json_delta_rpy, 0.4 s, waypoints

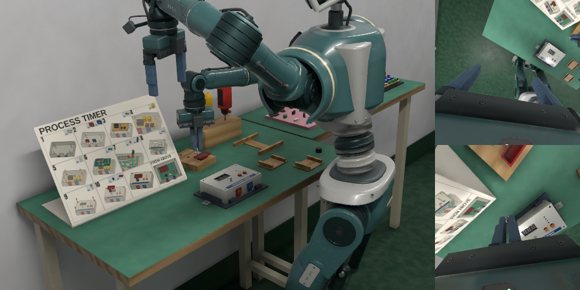R 462 11 127, 1 0 -100, -72 -69 -1, 7. L 321 345 438, 0 0 -100, 0 -100 0, 110. Base. Camera -424 1418 818, 46 -80 -38, -87 -48 -4

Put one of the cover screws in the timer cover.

{"right": {"position": {"x": -56.5, "y": 64.9, "z": -24.5}, "rotation": {"roll": 0.0, "pitch": 0.0, "yaw": -0.4}, "grip": 0.00}, "left": {"position": {"x": 0.0, "y": 0.0, "z": 0.3}}, "base": {"forward": -0.1, "left": 0.2, "turn_left": 0.0}}
